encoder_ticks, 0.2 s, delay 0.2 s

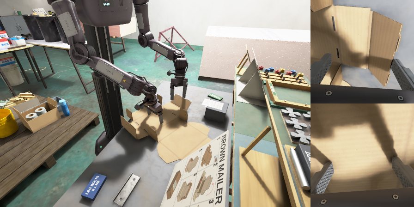R joints 23 5 -43 51 -43 -47 -9, 433 3 16, 1 22 -98, -100 5 0, 99. L joints -4 7 5 82 -47 -59 36, 442 202 75, 21 -24 -95, 11 97 -22, 102. Torso joints 939. Base. Camera 951 -505 605, -59 58 -56, 70 71 0
2306,2100,1556,2630,1563,1512,1941,99,2007,2132,2109,2984,1509,1377,2458,102,939,0,0,2048

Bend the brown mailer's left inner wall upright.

2307,2094,1549,2608,1579,1530,1928,99,2015,2095,2085,3000,1509,1329,2489,84,938,0,0,2048
